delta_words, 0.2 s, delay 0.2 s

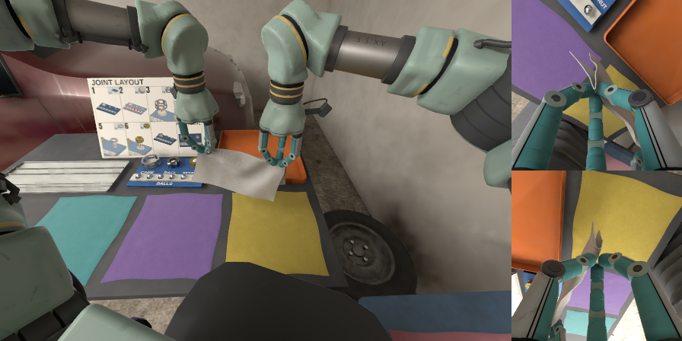R 55 283 354, 0 100 5, -27 4 -96, 4, tips 0 -10 147, 8 6 147, -9 6 148. L -131 284 405, 0 100 4, 28 -4 96, 4, tips 0 10 147, 8 -7 147, -8 -6 148. Base. Head 18 42. Camera 483, 0 67 74, 100 0 0

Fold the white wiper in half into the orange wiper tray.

R right 11 down 1 away 57 tipaway 8 ccw 4 tipright 1 close 4t500503498i499498499m501498499 L right 9 down 1 away 44 tipaway 8 ccw 4 tipright 1 close 4t500496498i499502499m501502499 B500500500
